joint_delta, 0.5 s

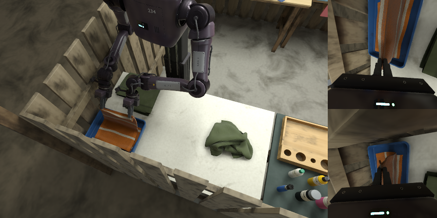R joints -19 13 -11 112 3 -53 98, 472 -204 171, 61 0 -79, -78 -11 -61, 4. L joints 33 19 -88 96 25 -81 -19, 446 -17 170, 60 8 -79, -78 -11 -61, 4. Torso joints 936. Base. Camera 737 483 1211, -35 -29 -89, -48 87 -9

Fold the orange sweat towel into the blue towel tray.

R520490492460499484494499 L446496562473464533482499 B500500500
